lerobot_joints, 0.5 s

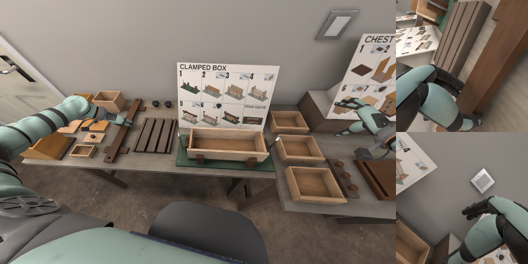R joints 1 68 9 127 50 -47 50, 493 -360 218, 57 8 -82, 81 11 58, 81, tips 13 -10 103, 18 89 104, 3 90 105. L joints 25 79 -35 74 147 -66 -94, 464 480 20, 34 5 -94, -14 99 0, 35, tips 13 -12 104, 18 -60 105, 3 -60 105. Torso joints 253. Base. Head 12 48. Camera 127 17 549, 56 14 -81, 21 -98 -2
{"right_j1.pos": 0.9, "right_j2.pos": 68.5, "right_j3.pos": 9.4, "right_j4.pos": 126.8, "right_j5.pos": 50.0, "right_j6.pos": -47.1, "right_j7.pos": 49.6, "right_grip.pos": 100, "right_thumb_x.pos": 12.6, "right_thumb_y.pos": -10.4, "right_thumb_z.pos": 103.3, "right_index_x.pos": 17.8, "right_index_y.pos": 89.1, "right_index_z.pos": 104.2, "right_middle_x.pos": 3.5, "right_middle_y.pos": 89.7, "right_middle_z.pos": 105.2, "left_j1.pos": 25.1, "left_j2.pos": 78.9, "left_j3.pos": -35.2, "left_j4.pos": 73.8, "left_j5.pos": 146.8, "left_j6.pos": -66.1, "left_j7.pos": -94.3, "left_grip.pos": 43, "left_thumb_x.pos": 13.0, "left_thumb_y.pos": -12.3, "left_thumb_z.pos": 104.5, "left_index_x.pos": 18.2, "left_index_y.pos": -59.5, "left_index_z.pos": 105.4, "left_middle_x.pos": 3.4, "left_middle_y.pos": -59.8, "left_middle_z.pos": 105.5, "t1.pos": 253.1, "forward.pos": 0.0, "left.pos": 0.0, "turn_left.pos": 0.0, "pan.pos": 12.1, "tilt.pos": 48.0}

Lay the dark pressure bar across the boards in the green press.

{"right_j1.pos": 0.8, "right_j2.pos": 68.5, "right_j3.pos": 9.5, "right_j4.pos": 126.8, "right_j5.pos": 50.0, "right_j6.pos": -47.0, "right_j7.pos": 49.5, "right_grip.pos": 100, "right_thumb_x.pos": 12.6, "right_thumb_y.pos": -10.3, "right_thumb_z.pos": 103.3, "right_index_x.pos": 17.8, "right_index_y.pos": 89.0, "right_index_z.pos": 104.3, "right_middle_x.pos": 3.4, "right_middle_y.pos": 89.6, "right_middle_z.pos": 105.3, "left_j1.pos": 25.4, "left_j2.pos": 90.1, "left_j3.pos": -32.3, "left_j4.pos": 87.6, "left_j5.pos": 146.2, "left_j6.pos": -60.8, "left_j7.pos": -80.7, "left_grip.pos": 25, "left_thumb_x.pos": 14.0, "left_thumb_y.pos": -31.7, "left_thumb_z.pos": 100.9, "left_index_x.pos": 17.6, "left_index_y.pos": -47.8, "left_index_z.pos": 102.4, "left_middle_x.pos": 3.6, "left_middle_y.pos": -52.1, "left_middle_z.pos": 103.3, "t1.pos": 253.2, "forward.pos": 0.1, "left.pos": -0.1, "turn_left.pos": 0.0, "pan.pos": 12.0, "tilt.pos": 48.0}
